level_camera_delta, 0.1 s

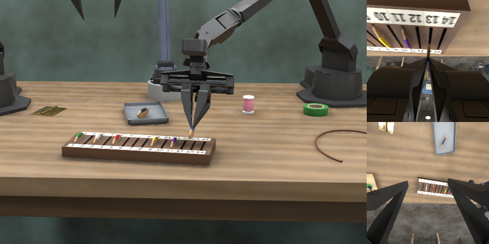R -184 153 1343, 5 100 1, 100 -6 7, 66. L 18 350 1176, -13 71 -70, 98 0 -18, 3. Camera 1223, 0 29 96, 100 0 0

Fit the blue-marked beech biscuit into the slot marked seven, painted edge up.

R500500500500500500500 L477476500499499501497
